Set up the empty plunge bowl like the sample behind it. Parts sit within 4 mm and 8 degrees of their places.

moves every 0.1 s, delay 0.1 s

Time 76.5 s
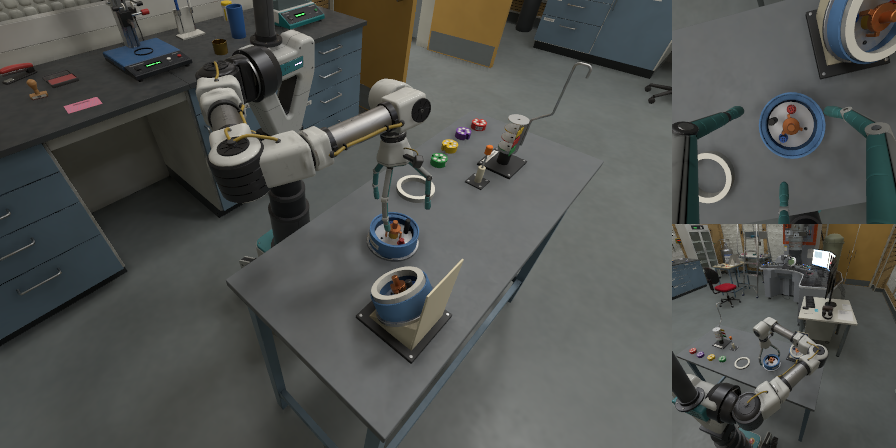C546 R542666429516598485401515492144t500425700i565537700m425543697e458603386

R528497559504491507500m506496501
R529502562504490507500
R528506562504490507500
R528510562505490506500e549505533
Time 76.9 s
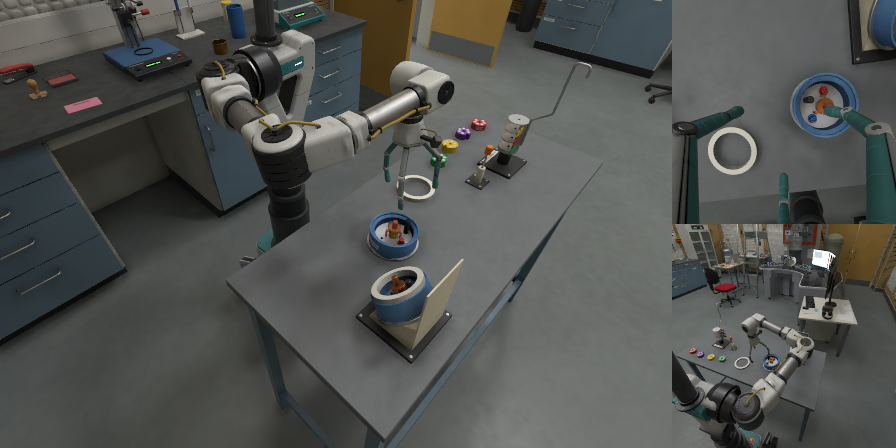C546 R550665448509599491402507482137t500425700i565537700m434537699e476602394

R528513561505490506500
R527517558506490505500
R523521552505491504500
R518524543504494503500
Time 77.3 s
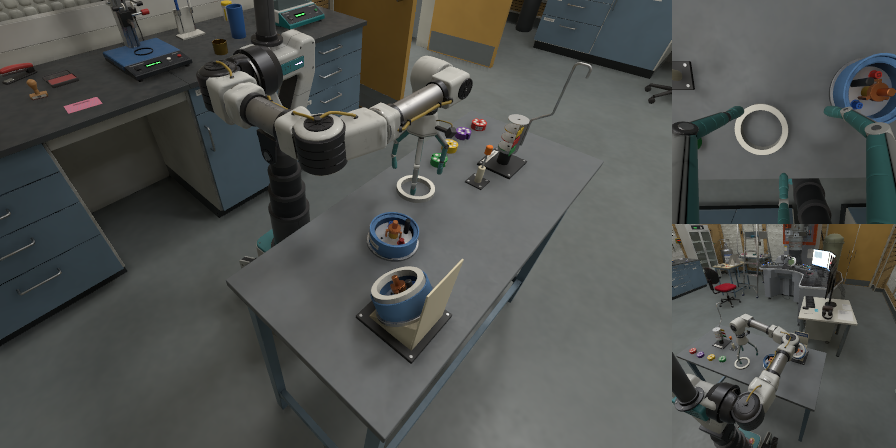C546 R559670469502600497404501470137t500425700i565537700m435537699e493604407

R512523530
R507518518501498500500
R503511508
hold
